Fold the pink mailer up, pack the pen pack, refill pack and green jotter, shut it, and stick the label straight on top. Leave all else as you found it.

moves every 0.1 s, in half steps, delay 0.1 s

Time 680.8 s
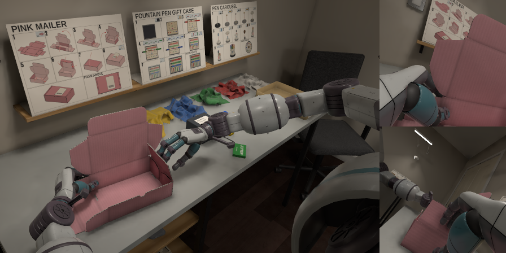C532 R499668460443571458443429458055t521520653i530594654m506596654e645604488 L438680440545555570570527434000t523453653i532433654m505438653e489663287

R491502494500502498500m500501501 Lm503512493
R479504485500504498500
R468508479503504495500i500505500 Lt497476490m501514491
R464514476506502491500 Lm498517489
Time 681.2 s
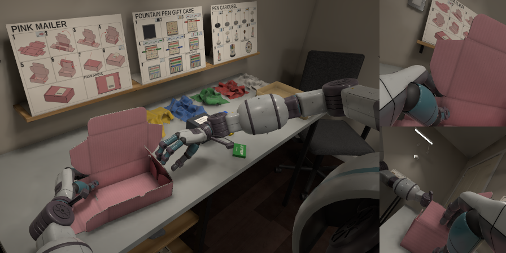C532 R498668459443571459443430458055t521520653i530594655m506596655e644605488 L438680440545555570570527434000t524453653i532433654m510437654e489663287

R466516477509502486500i500504500m500501500
R470522477515502479500i500499500
R477520485518500473500i500498500m500502500 Lm501514492
R488518491520500472500i500497500e439410516
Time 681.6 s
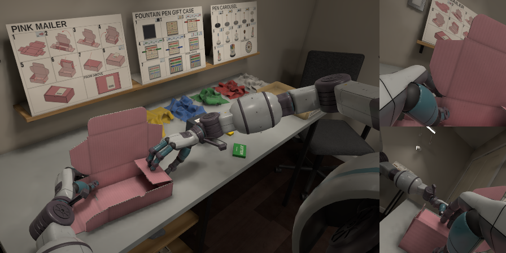C532 R490673454452581466434441453057t521520653i530598655m506597654e632596490 L438680440545555570570527434000t523453652i532433654m505438653e489663287

R494512499517500477500 Lm501515491
R500510502 Lm497517489
Rm500498501
Lm501514491
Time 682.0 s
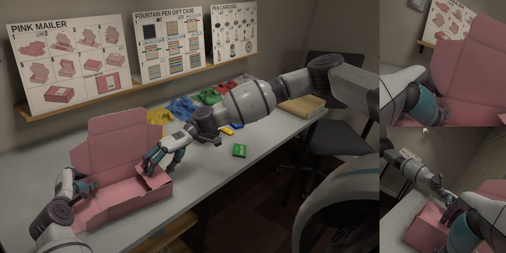C532 R490674454462589474428454449058t521520653i530597655m506598654e627587491 L438680440545555570570527434000t523453652i532433654m506438653e489663287

Rm500497500
Rm500497500 Lm500516490
Rm500498500
R498504502503502495500t500504500i500499500m500499500
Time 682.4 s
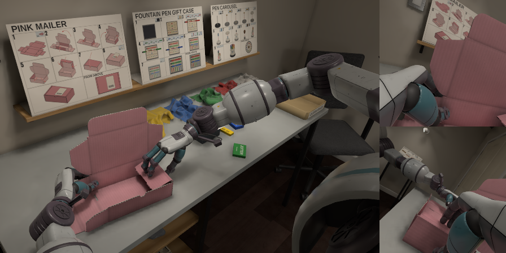C532 R490675454462589474428454448057t521520653i530597655m506598655e627586491 L438680440545555570570527434000t523453652i532433654m509437653e489663287

R498506502506502489500t500507500i500500499
R498506502507500487500t500510500i500500499
R497506504509500488500t500502500i500497500m500497500
R497506504509500486500t500501499i500495500m500497499
